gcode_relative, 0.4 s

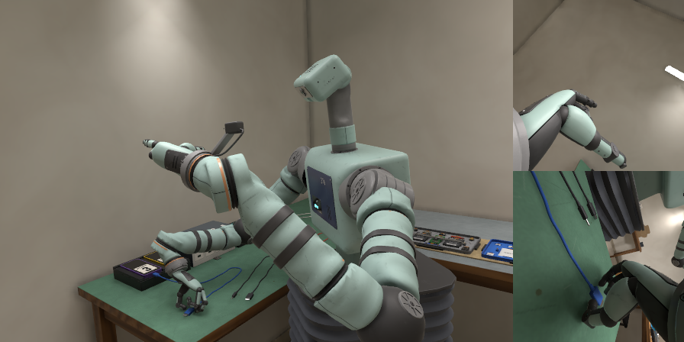R 457 -86 2, 20 28 -94, -82 57 0, 17, tips 14 19 90, 14 60 91, 5 36 62. L 453 216 496, -7 -100 5, -98 6 -21, 61, tips 13 11 103, 13 -89 104, 5 -37 63. Base. Camera 431 951 566, -17 -97 -17, -98 18 -5

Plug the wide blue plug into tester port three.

T1 G91 G1 X-0.3 Y0.1 Z-2.7 A0.0 B0.0 C0.0 S8.3
T1 M100 (thumb) 0.0 4.1 0.0
T1 M100 (index) 0.2 -6.0 -0.1
T2 G91 G1 X0.0 Y0.0 Z0.0 A0.0 B0.0 C0.0 S60.5
